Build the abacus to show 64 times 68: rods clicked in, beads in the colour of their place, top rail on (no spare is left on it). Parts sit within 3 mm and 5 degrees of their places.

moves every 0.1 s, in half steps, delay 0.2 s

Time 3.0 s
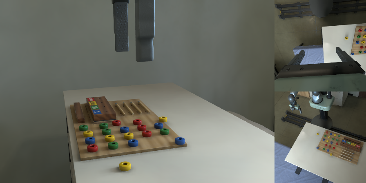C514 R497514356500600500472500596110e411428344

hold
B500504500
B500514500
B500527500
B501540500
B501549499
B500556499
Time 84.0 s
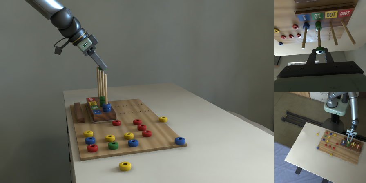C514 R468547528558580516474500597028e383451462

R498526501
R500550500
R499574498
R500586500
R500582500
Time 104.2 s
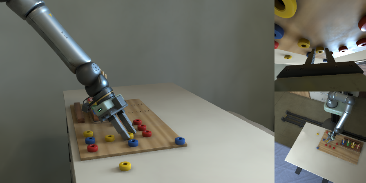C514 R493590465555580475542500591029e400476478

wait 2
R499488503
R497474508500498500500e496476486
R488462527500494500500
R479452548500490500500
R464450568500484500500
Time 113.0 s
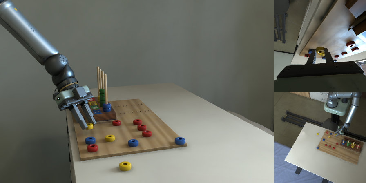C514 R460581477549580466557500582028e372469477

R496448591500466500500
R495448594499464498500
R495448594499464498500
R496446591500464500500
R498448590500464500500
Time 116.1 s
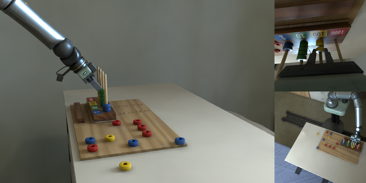C514 R464575542558580516474500597036e380473480

hold
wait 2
R487496495
R474490485
R463482464500506500500
R461478440500512500500
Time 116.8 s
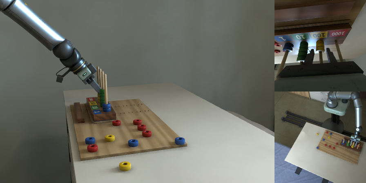C514 R463575541558580516474500597042e380473480

R471484417500518500500
R488490401500524500500
R508498397498524501500
R524504400498524501500
R545510407500526500500
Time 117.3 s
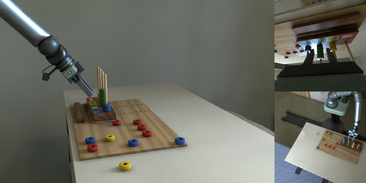C514 R455570520560580507489500599042e367463473

R559516414500526500500
R572520425500526500500
R583522436500524500500
R588522447498524501500
R593524453498526501500
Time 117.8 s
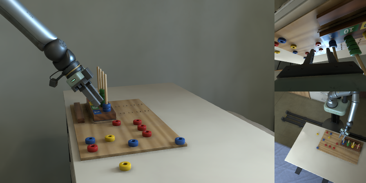C514 R471574496560580492514499599042e378465475

R596524461500526500500
R594524466500524500500e586536507
R580524474500520500500
R562526482500514500500
R537520490502508499500
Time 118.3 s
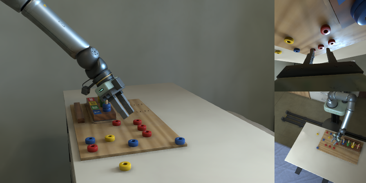C514 R497581485556580478537500593042e400475478

R515512496502504499500
R502506499
hold
hold
hold
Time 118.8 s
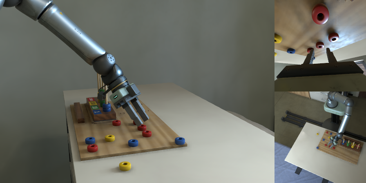C514 R504585483554580475542500591042e405479478

R500508500500500500497
R500518500500500500494
R501522502
R500520500
R500512500
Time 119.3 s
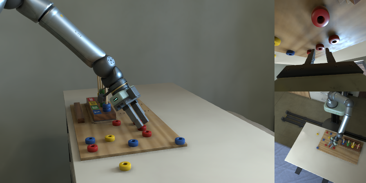C514 R503588483554580475542500591036e405481479

hold
hold
R500500500500500500464
hold
hold
hold
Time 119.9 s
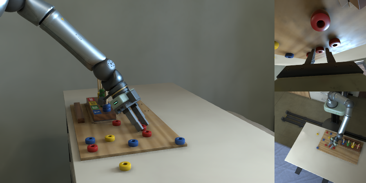C514 R504590483554580475542500591034e406483480

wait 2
R498486501
R496472506500498500500
R489452520500492500500
R479434537500488500500
R469426555500482500500
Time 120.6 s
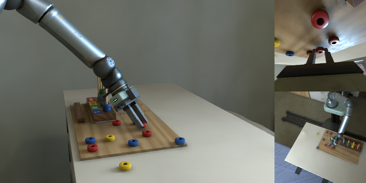C514 R503587483555580475541500591029e405481479

R463428566498480501500
R462432573497478499500
R461434576500478500500
R460438578500478500500
R459442583500478500500
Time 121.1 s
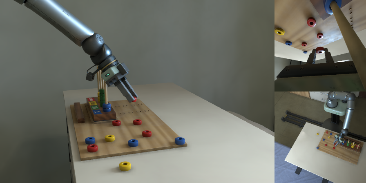C514 R495567499558580485525500597029e395468475

R457450586500478500500
R455454587500478500500
R453460588500478500500
R449464589502476499500
R447470590502476499500
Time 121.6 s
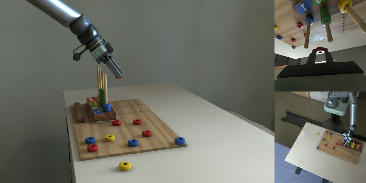C514 R483552522560580497504501600029e388462471

R445478589500478500500
R442486588500478500500
R443492579500480500500
R454502561500484500500
R472510541500490500500
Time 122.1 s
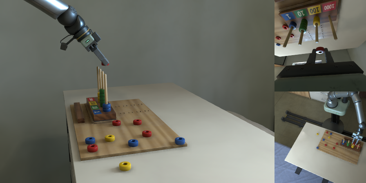C514 R467545547559580511482500598029e383463473

R485510520
R495510504503498501500
hold
R502500499500500500500
hold
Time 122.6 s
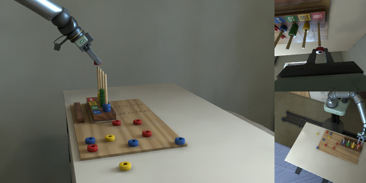C514 R460546557558580516474500596029e382466475

hold
R499502498
R499506498
R500512500
R500522500
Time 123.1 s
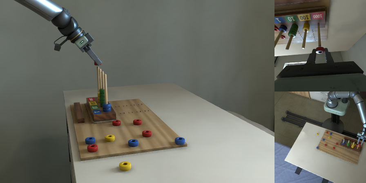C514 R460547556558580516474500596029e382466475

R500546500
R500568500
R500590500
R498602501
R498600501
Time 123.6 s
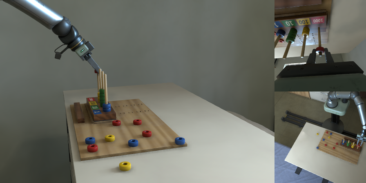C514 R460559556558580516474500597029e381474480

R500586500
R500558500
R500532500500500500513
R499512498
hold
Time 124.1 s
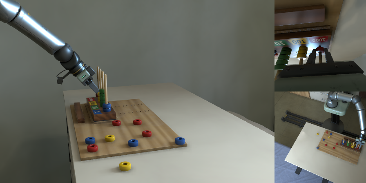C514 R460581557558580516474500597029e381485486

hold
hold
hold
R489494496
R475488487
R464480463500504500500
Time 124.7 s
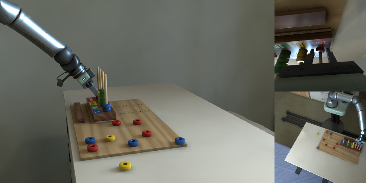C514 R460582556558580516474500597042e381486486

R463476440500508500500
R471476419500512500500
R487480403500516500500
R501484397500516500500
R513488394498516501500
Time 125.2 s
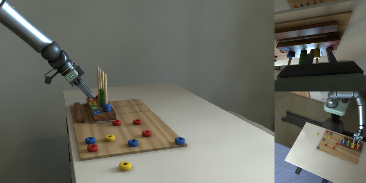C514 R451577541559580512480499598042e371475481

R526494398498516501500
R538498401500516500500
R548502405500516500500
R558504412498516501500
R567508417498514501500
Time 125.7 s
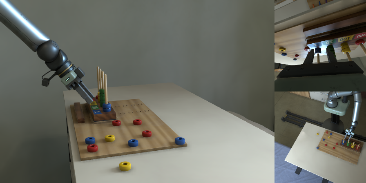C514 R459574510560580503497499600042e369465474

R571512422500514500500
R575512426500514500500
R579514431500514500500
R583516434499514498500
R584516438499514498500
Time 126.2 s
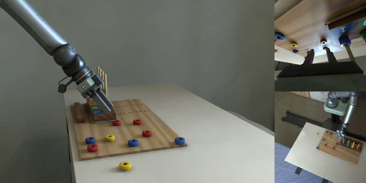C514 R478577490560580495509500600042e381465474

R588514440500514500500
R587516443500514500500
R573518453500510500500
R555518465500508500500
R533516479
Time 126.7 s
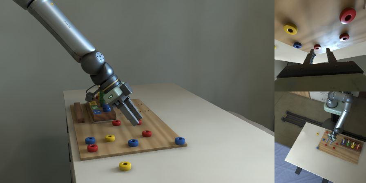C514 R503582472559580486523500597042e406471473

R514512492
hold
R500502500
hold
hold
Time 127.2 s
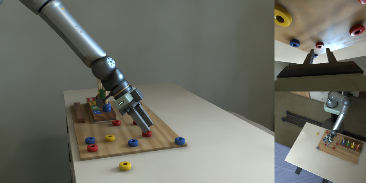C514 R507585469558580485525500597042e410473473

R498508501500500500497
R498518501500500500494
R498522501
R498518501
R500512500
R500504500
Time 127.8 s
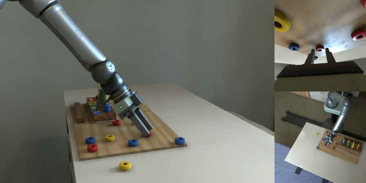C514 R507589469558580485525500597036e411476474

hold
R500500500500500500464
R500500500
hold
hold
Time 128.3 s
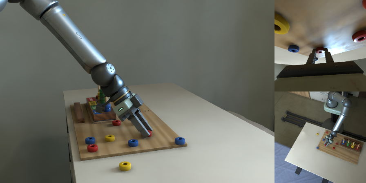C514 R507590470558580485525500597029e411477475

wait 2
R499488503
R497476508
R492462527500498500500
R486452549500494500500e477466488
R479448572500492500500
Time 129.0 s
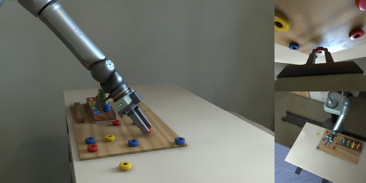C514 R506586471558580485525500597029e410475474

R472452586500492500500
R468452592500490500500
R467450590500488500500
R466450587500488500500
R461450586500488500500
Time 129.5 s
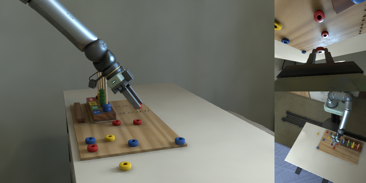C514 R499572493559580490516500599029e401467472

R458448585500486500500
R458450584500484500500
R453452583500484500500
R451454584500484500500
R448456586500484500500
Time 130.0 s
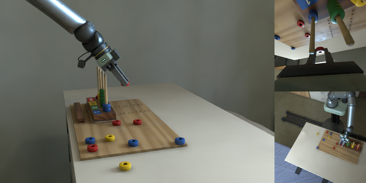C514 R488558517560580498503500600029e393463471

R445462585500484500500
R442466584500482500500
R442472582500480500500
R440480583500480500500
R442490577500482500500
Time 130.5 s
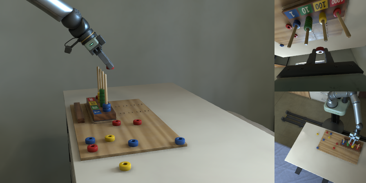C514 R472547540560580508487500599029e387462471

R454500559502486499500
R470506537502492499500
R486508519500496500500
R496508506
hold
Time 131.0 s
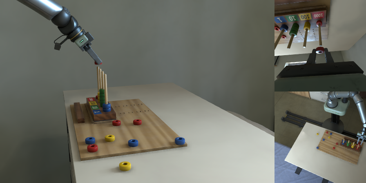C514 R460546556558580515474500597029e383465475

R502502499
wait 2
R500502500
R499504498
R499510498
R500518500
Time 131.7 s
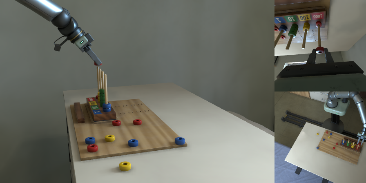C514 R460547557558580516474500597029e383466475

R500540500
R500562500
R500582500
R500592500
R500590500
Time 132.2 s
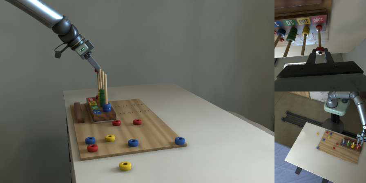C514 R460558556558580515474500597029e382473479

R500578500
R500552500
R500528500501498502514
R500510500
R500504500500500500500
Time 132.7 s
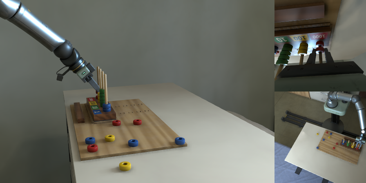C514 R460577556558580515474500597029e382482484

hold
hold
R500498500
hold
hold
